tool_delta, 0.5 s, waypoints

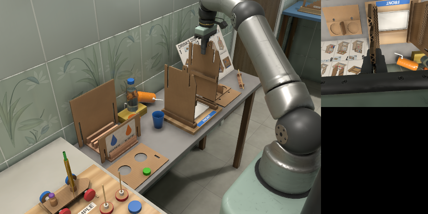R 198 577 1256, 0 100 0, -64 0 -76, 5. Base. Camera 881, 0 58 82, 100 0 0

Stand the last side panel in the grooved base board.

R503499529500500502495 B500500500
